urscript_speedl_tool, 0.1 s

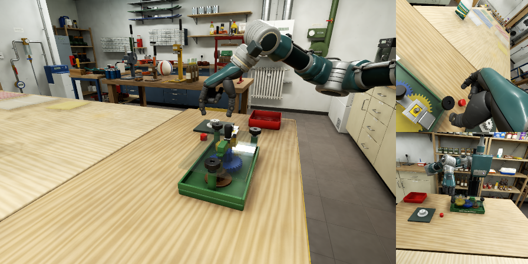R 52 168 572, -1 100 0, -98 -1 20, 37, tips 15 11 125, 15 83 126, 6 43 74, -10 40 66, -22 39 60. Base. Camera 290, 0 37 93, 100 1 0

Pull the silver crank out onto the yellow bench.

speedl(in_tool([0.144, -0.109, -0.049, -0.04, -0.01, 0.39]), a=5)
rq_move(167)
set_thumb([0.000, 0.011, -0.004])
set_index([0.000, -0.011, -0.004])
set_middle([0.000, 0.000, -0.009])
set_ring([0.000, 0.000, 0.000])
set_little([0.004, 0.000, -0.010])
set_base([0.000, 0.000, 0.00])
